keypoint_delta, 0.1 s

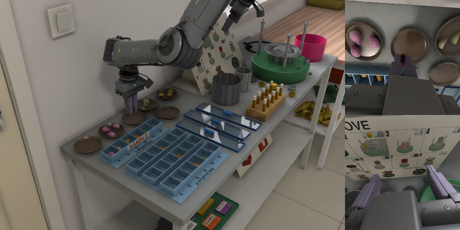R 253 483 1504, -34 87 35, 53 -12 84, 94. L -153 676 1112, 0 100 0, 71 0 71, 9. Base. Camera 739, 0 53 84, 100 0 0

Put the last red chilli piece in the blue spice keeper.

R500500500 L510496493502500493502500507 B500500500
